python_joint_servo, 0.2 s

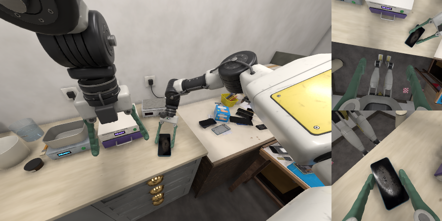R joints 127 19 -131 69 -52 60 -173, 558 -168 20, -48 41 -78, 64 77 0, 76. L joints 156 6 -94 105 -79 36 -168, 434 11 279, 0 0 -100, 0 -100 0, 124. Torso joints 445. Head -22 38. Camera 202 -32 549, 73 -30 -62, -37 -93 0
right.servo_j([2.218, 0.330, -2.287, 1.213, -0.901, 1.039, -3.024])
right.gripper.move(0.076)
left.servo_j([2.717, 0.097, -1.641, 1.834, -1.380, 0.625, -2.938])
left.gripper.move(0.124)
torso.move(0.445)
head.move(-0.383, 0.662)

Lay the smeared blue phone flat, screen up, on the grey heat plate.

right.servo_j([2.244, 0.366, -2.264, 1.256, -0.909, 1.027, -3.004])
right.gripper.move(0.067)
left.servo_j([2.718, 0.097, -1.639, 1.836, -1.380, 0.625, -2.936])
